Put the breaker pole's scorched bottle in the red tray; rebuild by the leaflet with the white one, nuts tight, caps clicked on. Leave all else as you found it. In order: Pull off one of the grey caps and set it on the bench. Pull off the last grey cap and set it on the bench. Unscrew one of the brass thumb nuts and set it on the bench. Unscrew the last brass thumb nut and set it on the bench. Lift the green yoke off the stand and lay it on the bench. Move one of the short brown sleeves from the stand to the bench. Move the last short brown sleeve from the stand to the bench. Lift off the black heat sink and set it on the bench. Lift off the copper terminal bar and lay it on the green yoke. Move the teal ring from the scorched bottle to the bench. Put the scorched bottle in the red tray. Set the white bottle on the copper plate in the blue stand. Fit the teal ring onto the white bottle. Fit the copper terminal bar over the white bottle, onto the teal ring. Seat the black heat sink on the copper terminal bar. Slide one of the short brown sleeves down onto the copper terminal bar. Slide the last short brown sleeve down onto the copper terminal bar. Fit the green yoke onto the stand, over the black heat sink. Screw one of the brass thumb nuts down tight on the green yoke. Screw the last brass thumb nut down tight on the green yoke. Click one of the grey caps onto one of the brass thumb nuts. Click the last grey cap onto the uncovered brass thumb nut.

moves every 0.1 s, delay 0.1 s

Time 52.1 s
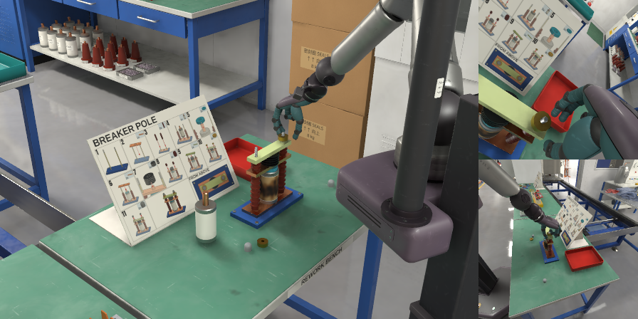C529 R539686631500600500424500564035t515522624i524572625m506572625r490540566l479539559e606566582

R483499480
R474500473t500499500
R479500466
R487499470
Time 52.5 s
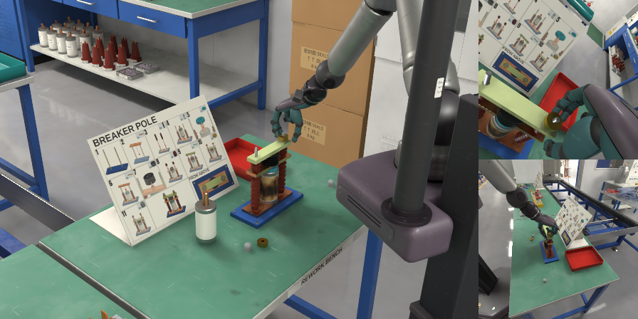C529 R535685625500600500424500565038t515522624i524575626m506574625r490540566l479539559e592559575

R483500493m501495499
R476500519m500493499
R484500526
R501500520m500499500
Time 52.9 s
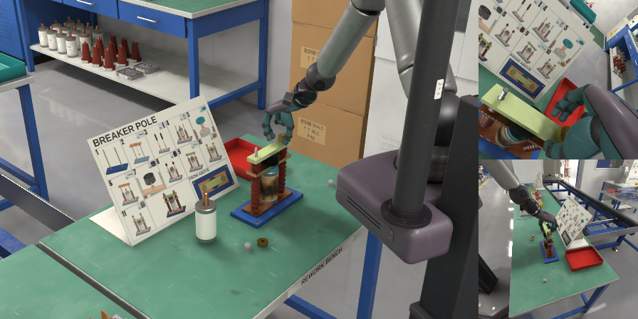C529 R529685623500600500423500564035t515522624i524572625m506571625r490540566l479539559e583558572

R516499514m500501500
R519498515
R514499521t495501500
R510499523t493503500
